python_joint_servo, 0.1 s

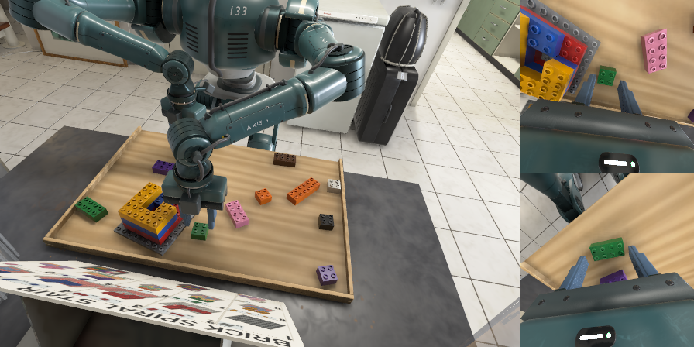R joints 103 17 -110 122 -87 70 -63, 302 -20 58, 0 0 -100, 25 97 0, 74. L joints 97 22 -109 75 101 -76 59, 544 119 57, 0 1 -100, -15 99 1, 41. Torso joints 253. Base. Camera 872 296 549, -71 -13 -69, -25 96 8
right.servo_j([1.797, 0.292, -1.911, 2.130, -1.522, 1.223, -1.096])
right.gripper.move(0.074)
left.servo_j([1.693, 0.390, -1.906, 1.309, 1.757, -1.331, 1.023])
left.gripper.move(0.041)
torso.move(0.253)
base.move(0.000, 0.000, 0.000)

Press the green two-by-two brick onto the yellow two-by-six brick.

left.servo_j([1.693, 0.390, -1.906, 1.308, 1.757, -1.332, 1.022])
